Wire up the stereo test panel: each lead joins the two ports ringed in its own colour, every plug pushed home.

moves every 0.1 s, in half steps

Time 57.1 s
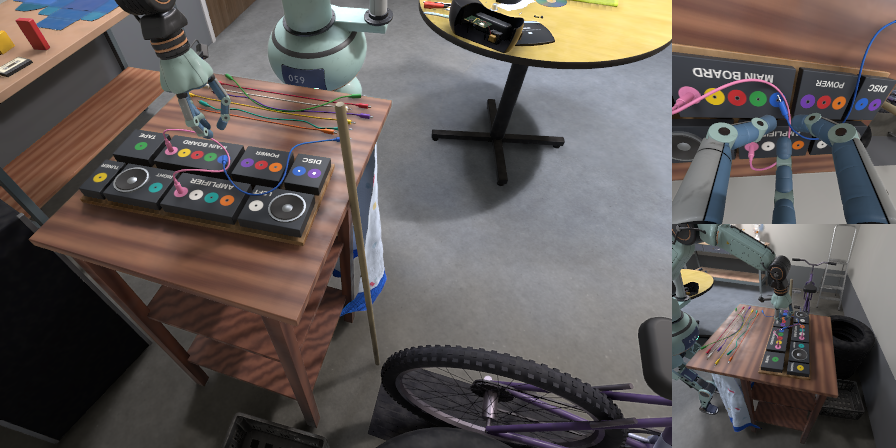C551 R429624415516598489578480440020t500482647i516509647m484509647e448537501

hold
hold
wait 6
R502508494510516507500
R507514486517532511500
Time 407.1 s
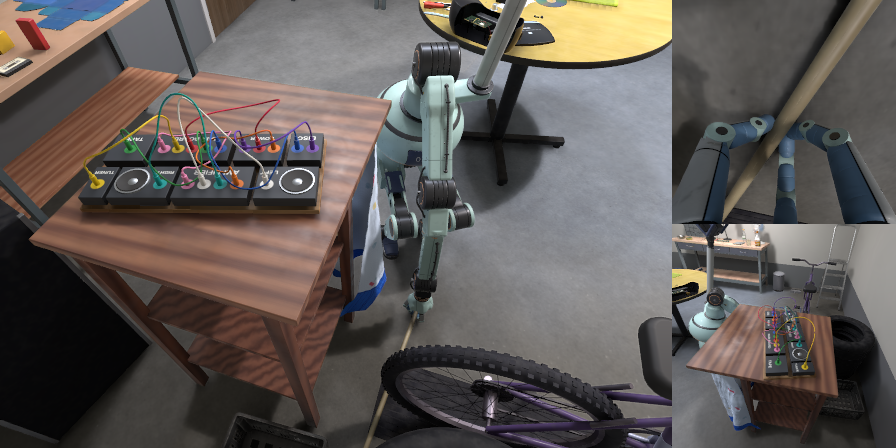C551 R561870432500600500591500458011t500480647i505508643m493508642e565724460

hold
R512494497
R528490496500502500500
R544490497500506500500
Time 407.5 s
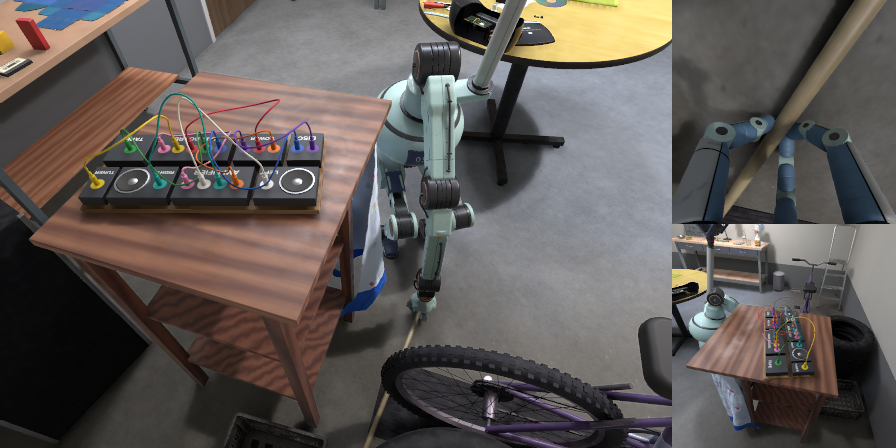C551 R565868432500600500590500457011t500480647i505508643m493508643e567723459

R556490495500508500500
R564494498500508500500
R568498502500508500500
R568500506500508500500
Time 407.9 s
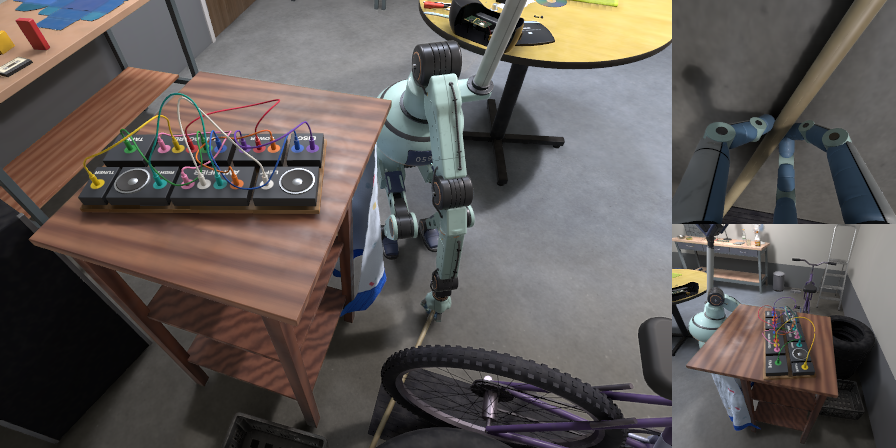C551 R578867431500600500588500452011t500480647i505508643m493508643e575722458

R570500510500508500500
R569498512500506500500
R569498514500506498500
R567500516500506498500
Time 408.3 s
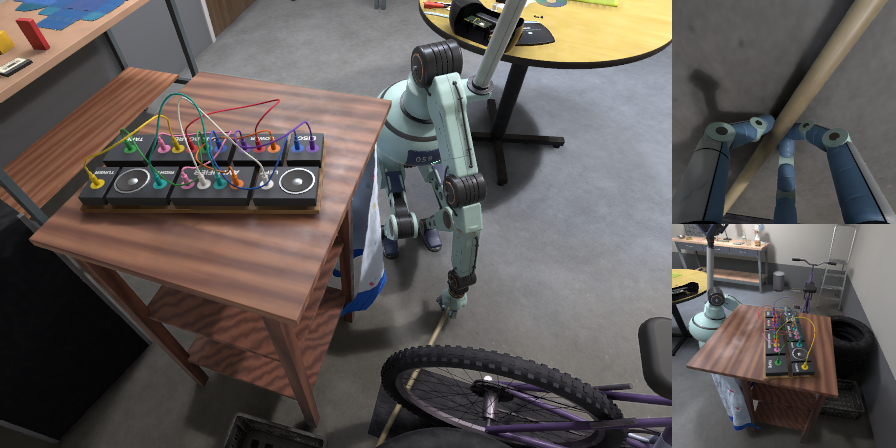C551 R593867434500600500585500447011t500480647i505508643m493508643e585722461

R569500522500506500500
R565498526500506500500
R562498528500506500500
R562500530
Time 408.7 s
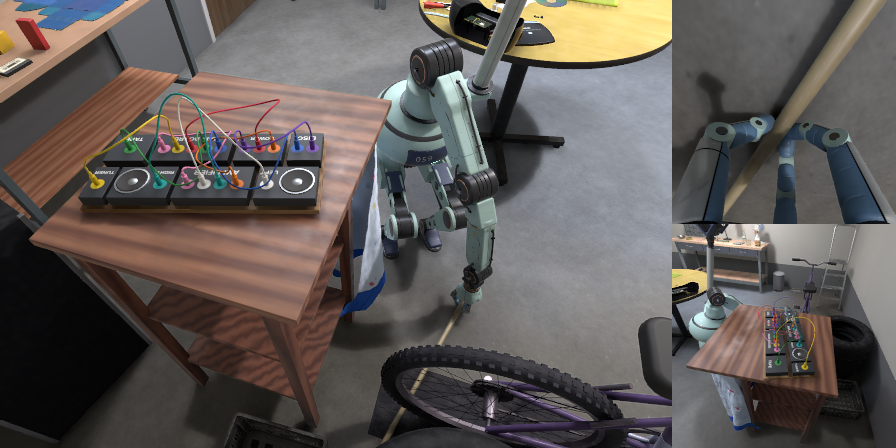C551 R609867440500600500582500443011t500480647i505508643m493508643e594722464

R562500536500504498500
R558498538500504498500
R552498537
R533500522500502500500
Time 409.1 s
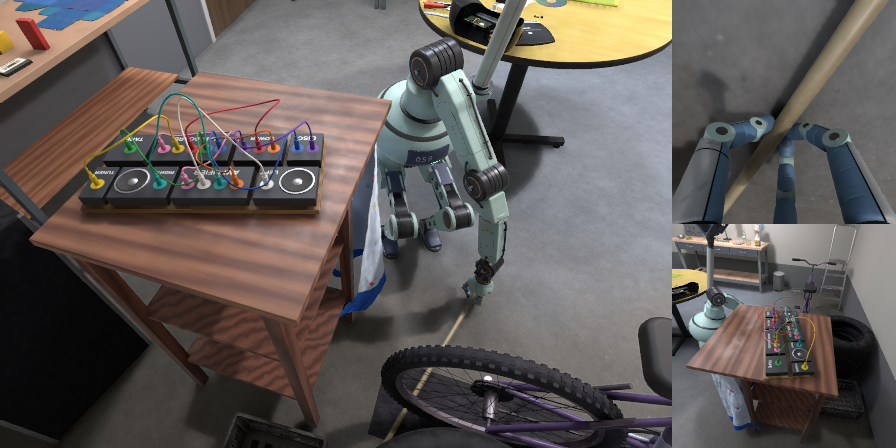C551 R621867448500600500581500441011t500480647i505508643m493508643e602722469

R511500509
hold
hold
R521500519
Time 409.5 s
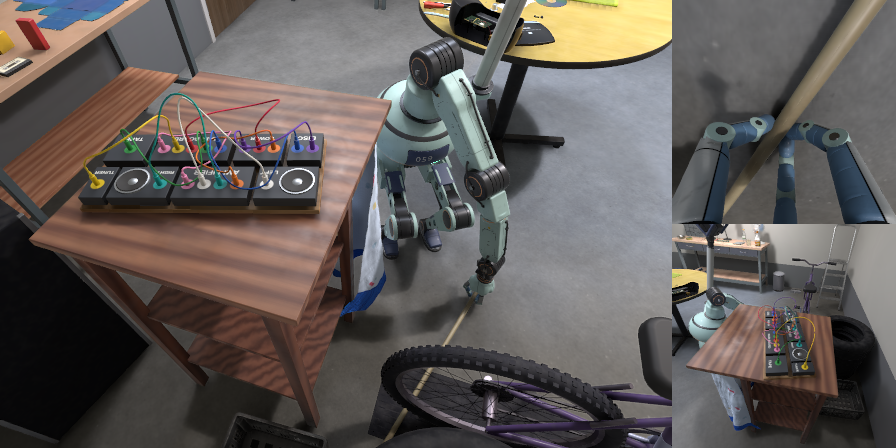C551 R622867448500600500581500441011t500480647i505508643m493508643e603722469

R544500539
R549500547500502502500
R547500551
R543500555
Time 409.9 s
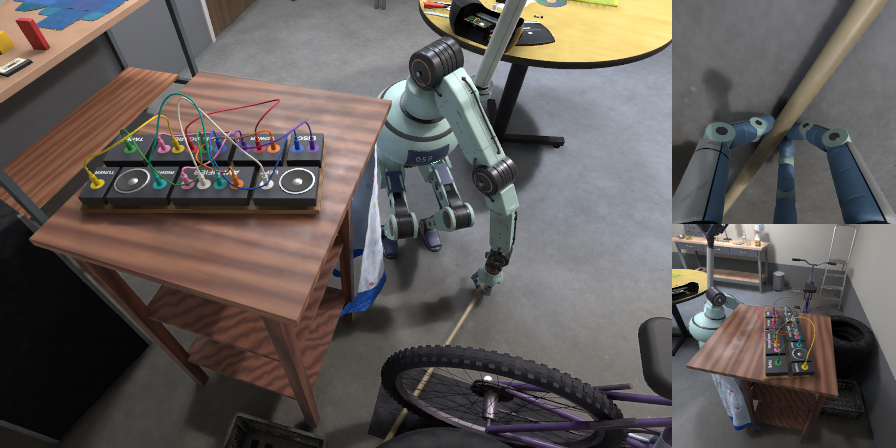C551 R633867459499600500580501440011t500480647i505508643m493508643e611722475

R542498559
R538498558
R534500560500498498500
R530500564
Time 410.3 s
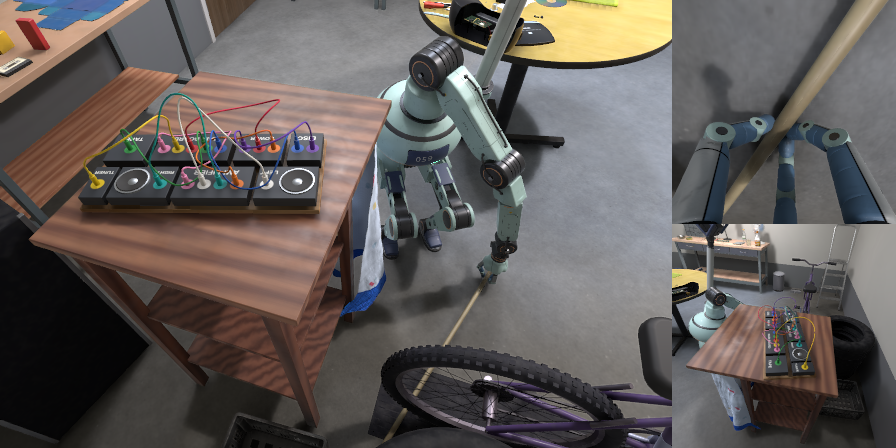C551 R641868472500600500581500441011t500480647i505508643m493508643e618721481

R530498564500498500500
R526498566500498500500
R522500565500498500500
R518504563500498500500
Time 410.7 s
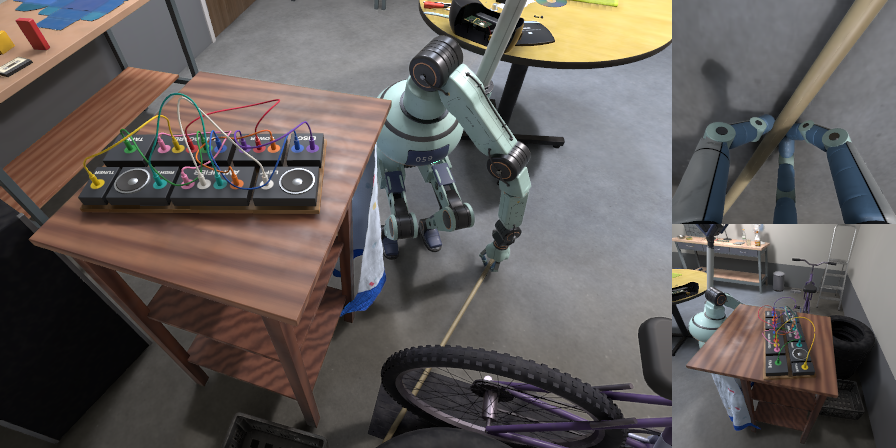C551 R647868487500600500582500442011t500480647i505508643m493508643e624721488

R515506557500498500500
R511506549
R507506543502498500500
R504504530
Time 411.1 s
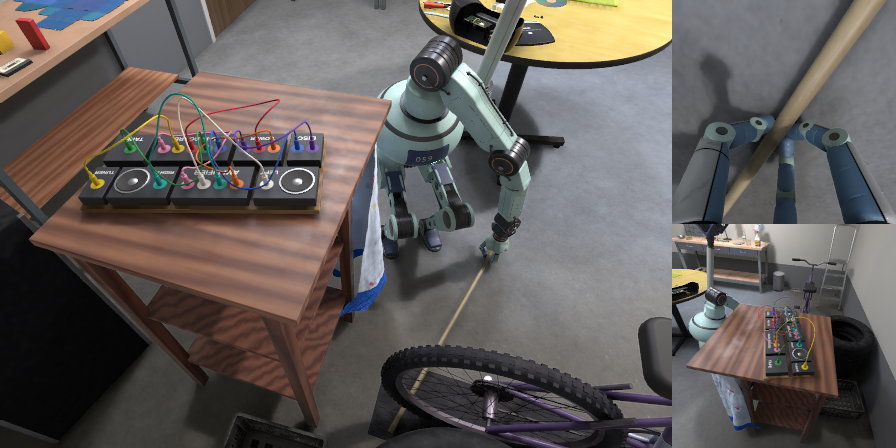C551 R649869497499600500582501443011t500480647i505508643m493508643e627722496

R503502522500498498500
R501502512
hold
hold
hold
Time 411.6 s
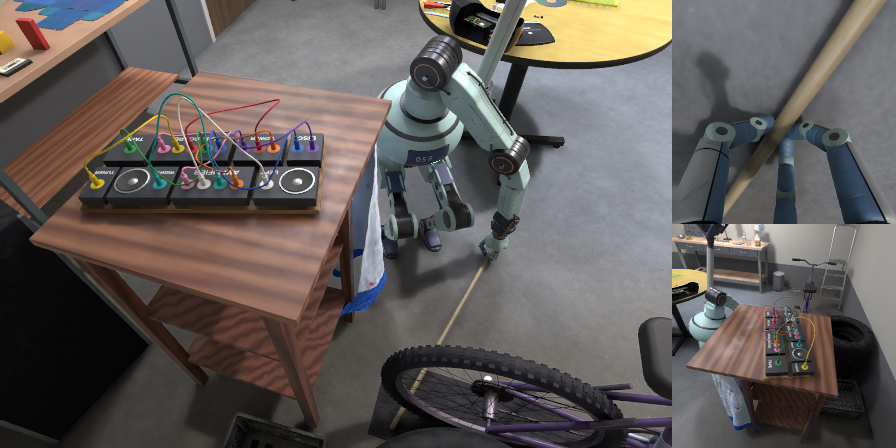C551 R649869499500600500583500444011t500480647i505508643m493508643e628722497

R498498504
R497500510500498502500
R497500512
R497500512
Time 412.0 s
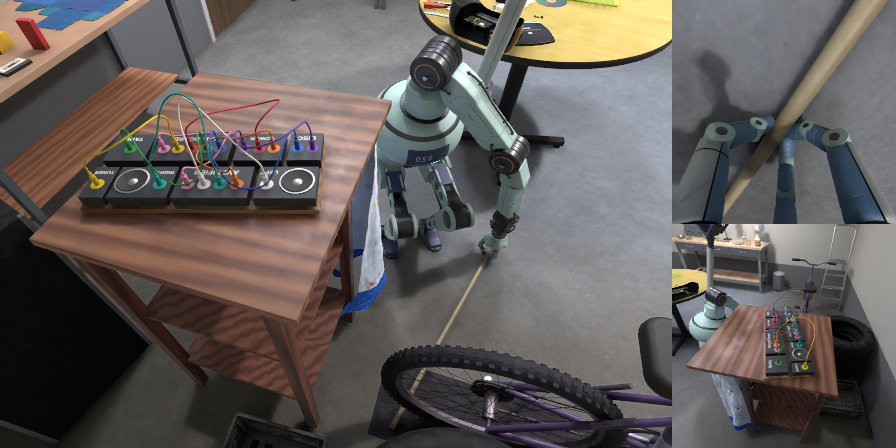C551 R649870501499600500583500445011t500480647i505508643m493508643e628722498

R497500512
R495500512
R498500506
Rt500516493i492489493m509492494
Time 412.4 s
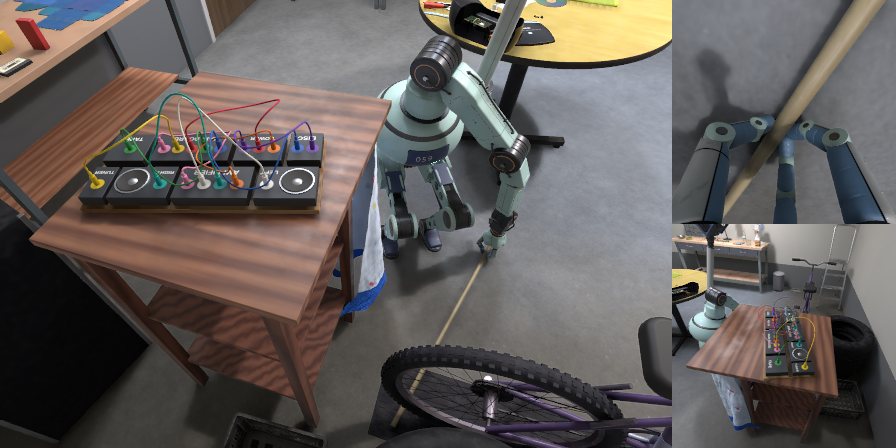C551 R648870503500600500583500445011t500480647i505508643m493508643e629722499

hold
hold
R500500500t500508496i496494496m505496497
Rt500500499i499500500m500501500
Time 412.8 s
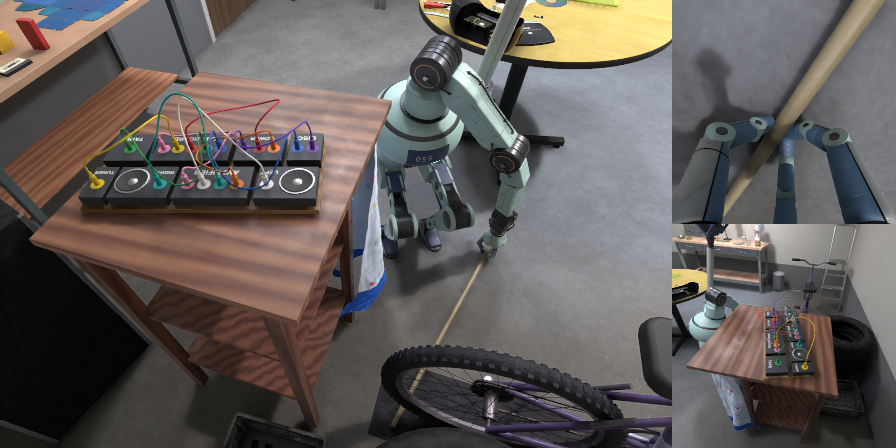C551 R648870503500600500583500445011t500479647i505508643m493508643e629722499

Rt500498500i502501500m498501500
Rt500497500i503502500m496502500
Rt500491500i515507501m489505501
Rt500488499i520508502m485506503
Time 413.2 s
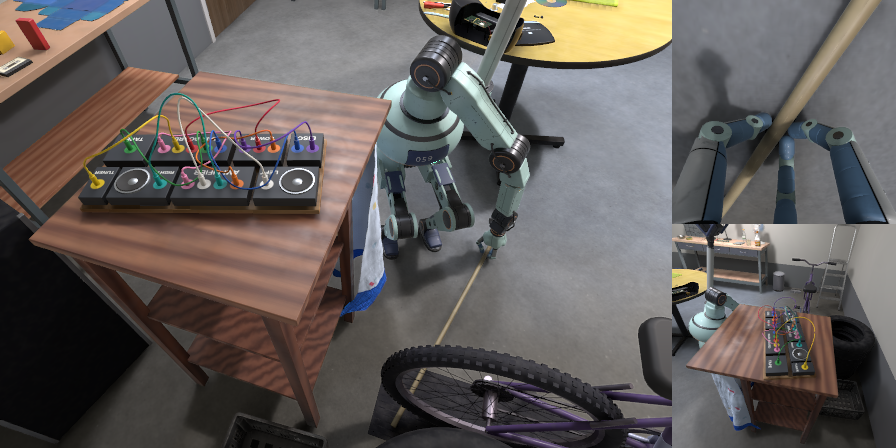C551 R648870503500600500583500445022t500474647i510511644m488510643e629722499

Rt500494499i516505502m487505503
Rt500499500i509502502m491503502
hold
hold
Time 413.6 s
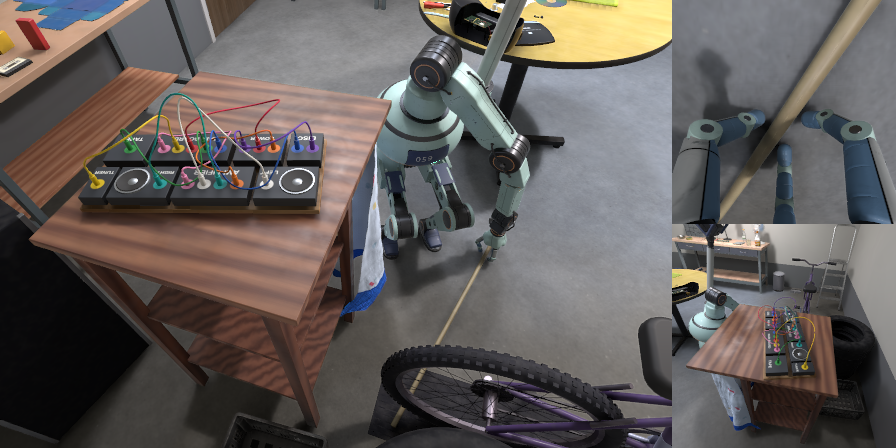C551 R648870503499600500583500445045t500468647i526516647m475515646e629722499

Rt500501500m498500501
hold
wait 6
R500488500
R500478500
